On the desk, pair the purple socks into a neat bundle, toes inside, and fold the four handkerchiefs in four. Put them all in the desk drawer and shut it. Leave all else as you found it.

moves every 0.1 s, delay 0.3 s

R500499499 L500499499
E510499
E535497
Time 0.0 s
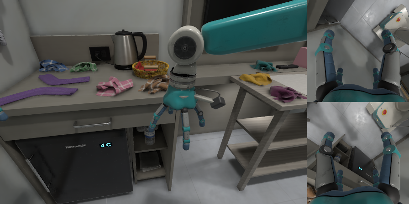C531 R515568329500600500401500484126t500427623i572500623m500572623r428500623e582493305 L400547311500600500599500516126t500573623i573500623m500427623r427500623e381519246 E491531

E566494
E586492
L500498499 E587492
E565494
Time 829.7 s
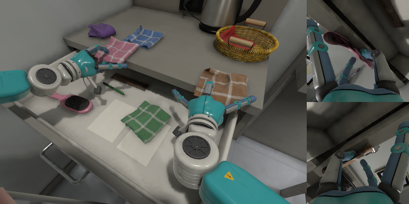C549 R537570318540517590485404525018t500486623i596500609m500517623r404500608e556539214 L459570366553517583491599486016t500514623i596500609m500485623r407500611e388531271 E531549

Rt500506500m500495500 Lt500494500m500506500
Rt500506500m500495500 Lt500494500m500506500
Rt500506500m500495500 Lt500494499m500506499
Rt500506500m500494500 Lt500493499m500509501
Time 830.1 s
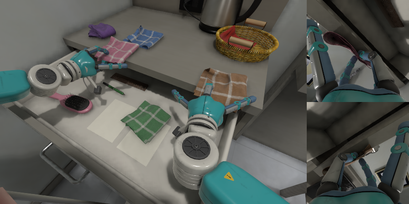C549 R537570318540517590485404525007t500491624i596500609m500512623r404500608e556539213 L459570366553517583491599486004t500507624i596500609m500490624r407500612e388531271 E531549

Rt500507499m500493499 Lt500496498m500510499
Rt500506498m500490500 Lt500490495i499500501m500516491r498500498
Rt500508496m500489496 Lt500484491i497500503m500526484r501500500
Rt500514492i497500503m500481489r502500502 Lt500481488i494500505m500529480r503500502
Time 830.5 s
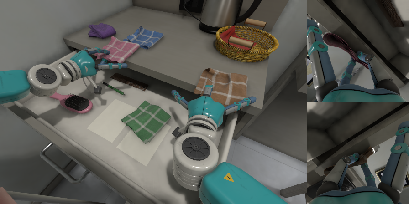C549 R536571317540517590485404525001t500495625i596500609m500510625r404500608e556540213 L459570366553517583491599486000t500504625i596500609m500491627r407500612e388531271 E531549

Rt500519488i495500504m500473481r505500504 Li493500505m500530481r504500503
Rt500520487i495500504m500472480r506500505 Li494500504r503500502
Rt500519488i495500504r506500504 Li495500504r502500501
Ri495500504r505500504 Li494500504
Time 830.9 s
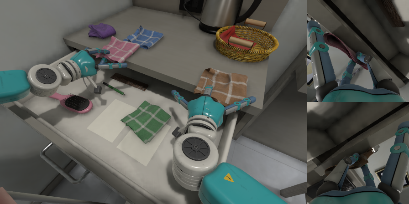C549 R536570317540517590485404525000t500497625i595500609m500510627r404500609e556540213 L459570366553517583491599486000t500502624i592500612m500490628r412500615e388531271 E531549

Ri494500504r506500504 Lr499500499
Ri494500504r506500504
Ri494500504r506500504 Li496500502r497500498
Ri494500503r506500503 Li496500502
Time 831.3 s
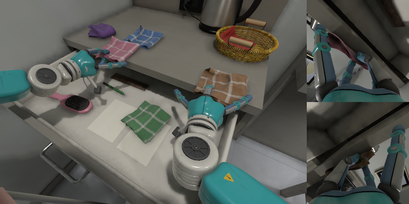C549 R536570318540517590485404525000t500498625i589500614m500511627r411500614e556540213 L459570366553517583491599486000t500502624i585500617m500490628r418500619e388531271 E531549

Ri494500503r505500503 Li496500502
Ri495500503r504500502 Li496500502
Ri495500502r504500502 Li496500502
Ri496500502
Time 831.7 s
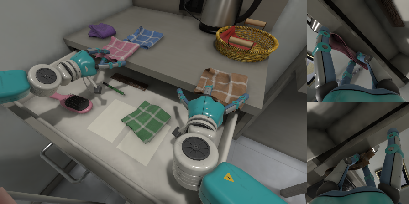C549 R536570318540517590485404525000t500498625i581500619m500511627r419500619e556540213 L459570366553517583491599486000t500502624i580500620m500490628r419500620e388531271 E531549

Rr503500501
Rr503500501
Li499500500
hold
hold
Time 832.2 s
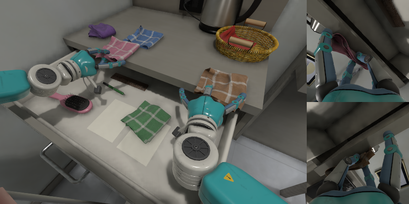C549 R536570318540517590485404525000t500498625i576500622m500511627r424500622e556540213 L459570366553517583491599486000t500502624i576500622m500490628r418500620e388531271 E531549

hold
Re505497506
R501498502e509495510
Re510494511
R501497501499500500500 L499499499498500501500
R500495500499500501500 L498496498498502501500
R497493498499500502500 L495493496497503502500e492495496
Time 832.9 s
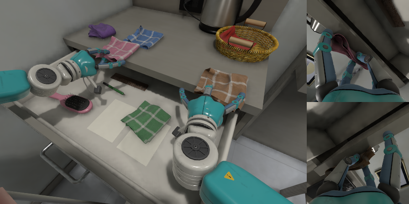C549 R536570318540517590485404525000t500498625i576500622m500511627r425500622e558539215 L459570366553517583491599486000t500502624i575500622m500490628r418500619e388531271 E531549

R494491496498501503500e502501499 L494491494496504503500e489493494
R493490494498501504500t500516491m500474484 L494488491495506503500e479483504
R492490493498501504500t500512494i499500500m500480489 L492488489495506504500e469467519
R490491492498502504500t500510494i501500500m500482490r499500500 L491490488494506504500
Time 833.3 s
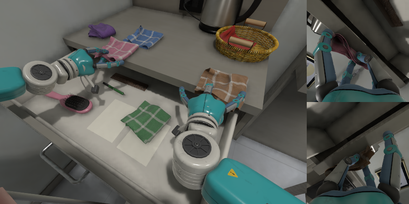C549 R536569317540519590487404526000t500498625i576500622m500511627r425500622e560538216 L458569365554520581488598483000t500502624i575500622m500490628r418500619e386530269 E531549

R489492491497502504500 L490491488493506505500
R489492491497501504500i502500499r498500499 L490491488493506505500
R490492491498501504500 L490491488493505505500
R489493490498501504500 L489491487492503506500
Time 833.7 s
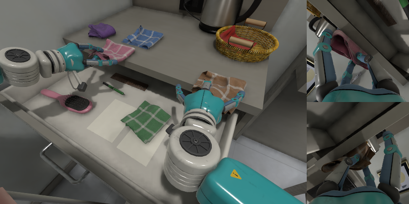C549 R532565314540524588493405529000t500498625i575500622m500511627r425500622e560539214 L455565360560530574481595477000t500502624i575500622m500490628r418500619e375518275 E531549

R489493489498502503500 L488491487492501507500
R488494488497502503500 L488492488492500508500
R487494487497501503500 L488493489492500508500
R488494488498501503500 L489494492493498506500
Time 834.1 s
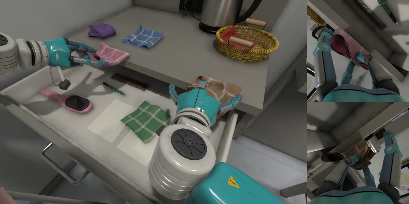C549 R527562310540530587499406533000t500498625i577500621m500511627r423500621e557540212 L450562355562543566471590468000t500502624i575500622m500490628r418500619e367499285 E531549

R491495489498502502500 L491495495495494504500
R494496494e498500501 L491496497496491503500
R498498499499501501500e503498506 L491497499498488502500
R504499503499501500500e506497509 L491498500499487501500
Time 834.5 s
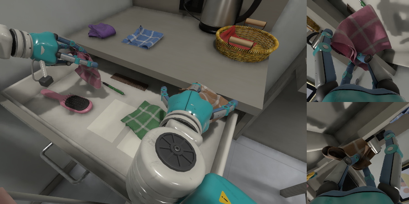C549 R523560306540535585504407537000t500498625i577500621m500511627r423500621e553541209 L445560350556556561462583459000t500502624i575500622m500490628r417500619e366482294 E531549

R507499507e508496510 L490498501499487501500
R509500509499501499500e507496510 L490498503499487501500
R512499511 L491498504500488501500
R512499511500501499500 L492498503500490500500
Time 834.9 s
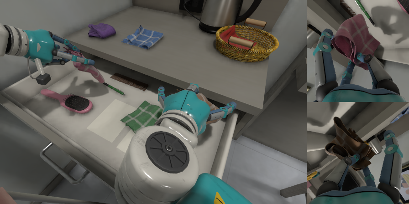C549 R521559304542537583506408538000t500498625i577500621m500511627r423500621e553541211 L441559350543561567468579449000t500502624i575500622m500490628r417500619e366478295 E531549

R510499510e508495510 L493498503500492500500
R506500507e507495509 L495499502
R503499503 L499499501500498500500
hold
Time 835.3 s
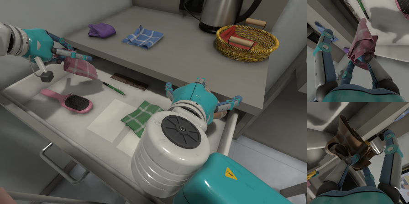C549 R526559309543537582505408539000t500498625i577500621m500511627r423500621e556539214 L436558351530562573477579443000t500502624i575500622m500490628r417500619e366479296 E531549

L500498499500500500500
hold
R500499500 L500499500
hold
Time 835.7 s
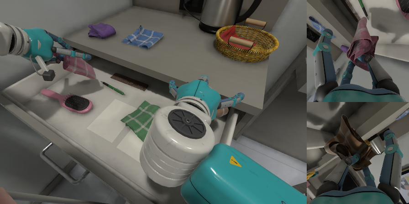C549 R528560310544537582505408539000t500498625i577500621m500511627r423500621e558538217 L435558352526562574479578442000t500502624i575500622m500490628r417500619e367480296 E531549

hold
hold
hold
hold
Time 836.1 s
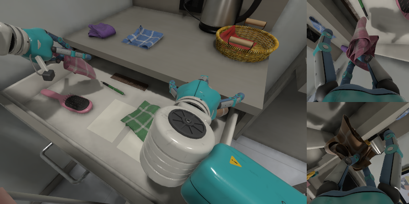C549 R528560310543537582505408539000t500498625i577500621m500511627r423500621e558538217 L435558352526562574479578442000t500502624i575500622m500490628r417500619e367480296 E531549

R500499500
hold
hold
hold
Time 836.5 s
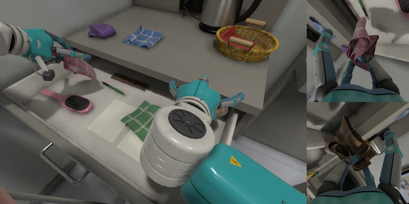C549 R528560310543537582505408539000t500498625i577500621m500511627r423500621e558538217 L435558352526562574479578442000t500502624i575500622m500490628r417500619e367480296 E531549

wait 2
R499499500
Re509493512
R499498500e518486523
Re518483525
Re515482525
Re513480525
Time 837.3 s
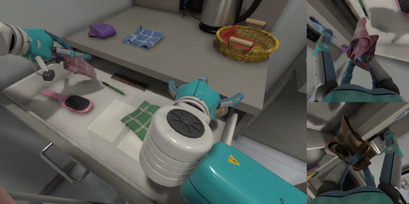C549 R528560311543537582505408539000t500498625i577500621m500511627r423500621e559537219 L435558352526562574479578442000t500502624i575500622m500490628r417500619e367480296 E531549

R500498500e511479525
R500499500e507483520
R500502500499500500500e502492509
R500506500499499500500
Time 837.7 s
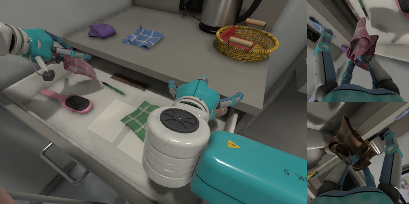C549 R528560311544537582505408539000t500498625i577500621m500511627r423500621e567529230 L435558352526562574479578442000t500502624i575500622m500490628r417500619e367480296 E531549

R499508499
R500510499499499499500
R499510500
R500511500499498500500
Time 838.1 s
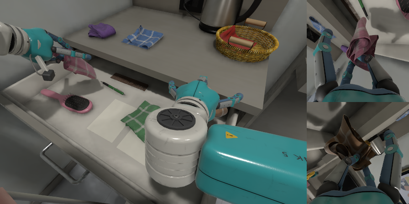C549 R528561311543538582505408540000t500498625i577500621m500511627r423500621e568524235 L435558352526562574479578442000t500502624i575500622m500490628r417500619e367480296 E531549

R500511499499498500500
R500511499
R499511500500499499500
R499510500499498499500
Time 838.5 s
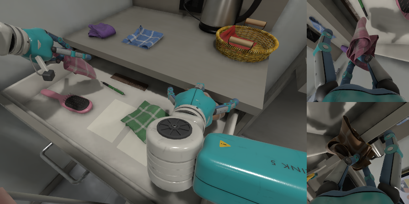C549 R528566311542538582503409541000t500498625i577500621m500511627r423500621e567526234 L435558352526562574479578442000t500502624i575500622m500490628r417500619e367480296 E531549

R499510500
R499510499499499500500e498500501
R498509499498498500500
R498508499497498501500
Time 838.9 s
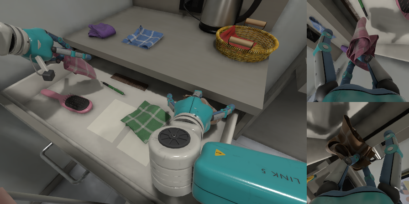C549 R528571311541539583502409542000t500498625i577500621m500511627r423500621e566527232 L435558352526562574479578442000t500502624i575500622m500490628r417500619e367480296 E531549

R497508496496499502500
R496507494495500502500
R495507493494500503500
R494507493494499503500
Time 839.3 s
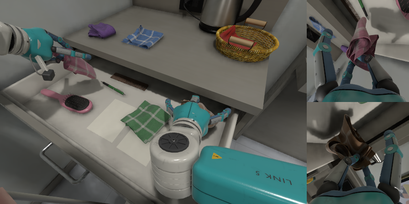C549 R527576310539541583501410544000t500498625i577500621m500511627r423500621e565527232 L435558352526562574479578442000t500502624i575500622m500490628r417500619e367480296 E531549

R494507493495499502500
R494508493495500503500
R494508493494501504500
R495508494494501505500
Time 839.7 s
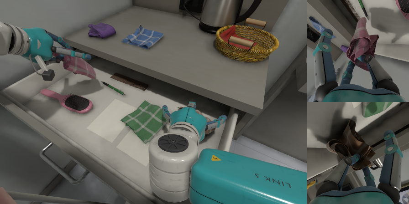C549 R525580308536549579504414551000t500498625i577500621m500511627r423500621e565528231 L435558352526562574479578442000t500502624i575500622m500490628r417500619e367480296 E531549

R495508494495502505500
R495508494495503505500
R495508495495503506500
R495508495495502506500
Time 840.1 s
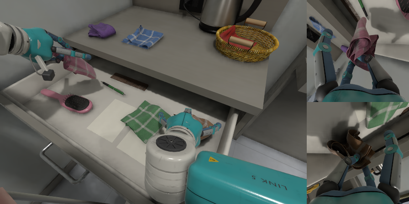C549 R522585305533558574509420559000t500498625i577500621m500511627r423500621e564529230 L435558352526562574479578442000t500502624i575500622m500490628r417500619e367480296 E531549

R496508495495503506500
R496507496496504506500
R496507496496504506500e497500500
R497506496496504506500
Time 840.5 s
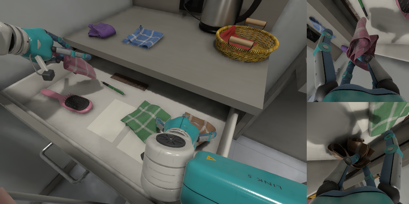C549 R520589302531566568518426564000t500497625i577500621m500511627r423500621e562531228 L435558352526562574479578442000t500502624i575500622m500490628r417500619e367480296 E531549

R498505497496504506500
R498505497496503505500
R498503498497502504500
R499502499
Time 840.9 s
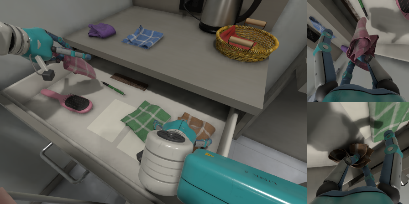C549 R518593301528573562529432567000t500497625i577500621m500511627r423500621e560531228 L435558352526562574479578442000t500502624i575500622m500490628r417500619e367480296 E531549

R500500499499501501500
hold
hold
hold
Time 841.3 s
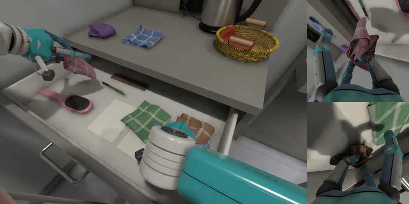C549 R518595300526578558536437569000t500497625i577500621m500511627r423500621e560532227 L435558352526562574479578442000t500502624i575500622m500490628r417500619e367480296 E531549

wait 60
R499498499
R498497497
R497497495500499500500
R498497495
R498497494499499501500
